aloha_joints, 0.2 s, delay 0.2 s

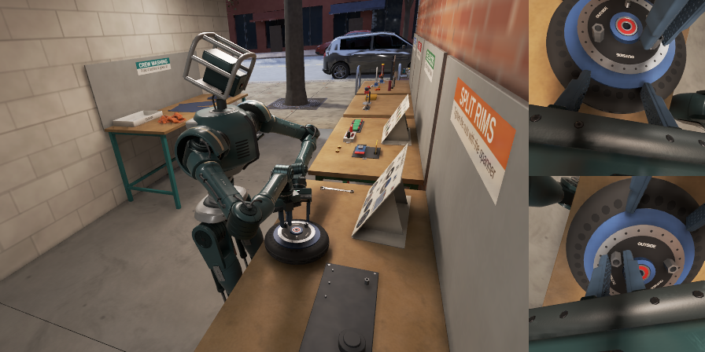R joints 65 37 -87 130 -113 93 140, 296 -98 94, 0 1 -100, 75 66 0, 19. L joints 60 42 -99 125 -139 35 -161, 318 -18 72, 16 -71 -69, -98 -22 0, 70. Torso joints 488. Base. Camera 630 -1032 749, -36 83 -41, 93 37 -8
[1.050, 0.731, -1.734, 2.180, -2.429, 0.612, -2.813, 0.64, 1.135, 0.647, -1.523, 2.261, -1.975, 1.617, 2.446, 0.17, 0.488, 0.000, 0.000, 0.000]

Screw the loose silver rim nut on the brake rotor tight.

[1.049, 0.724, -1.741, 2.169, -2.427, 0.624, -2.813, 0.64, 1.227, 0.645, -1.612, 2.258, -1.935, 1.553, 1.633, 0.25, 0.487, 0.000, 0.000, 0.000]
